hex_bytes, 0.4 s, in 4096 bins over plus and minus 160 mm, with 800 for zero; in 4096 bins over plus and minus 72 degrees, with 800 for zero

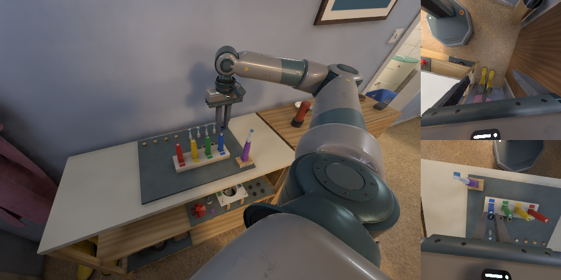R 50 423 514, 0 100 0, -94 0 -34, 20. L -634 346 -116, 0 100 0, -72 0 -70, 128. Base. Head -44 44. Camera 603, 0 70 72, 100 0 0

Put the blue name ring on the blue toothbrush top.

7FB804809800800800FFB800800800800800800000800800800800800
